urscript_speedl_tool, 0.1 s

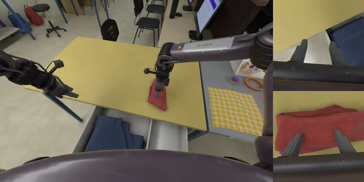R 137 557 389, 0 100 0, 25 0 97, 69. L -322 451 303, 23 94 25, 72 1 -69, 47. Base. Head 0 55. Camera 740, 0 82 57, 100 0 0

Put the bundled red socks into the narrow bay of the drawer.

speedl(in_tool([0.001, 0.005, 0.031, 0.00, 0.00, 0.00]), a=5) # right
rq_move(95) # right
speedl(in_tool([0.000, 0.000, 0.000, 0.00, 0.00, 0.00]), a=5) # left
rq_move(147) # left
set_base([0.000, 0.000, 0.00])
set_head([0.00, 0.00])
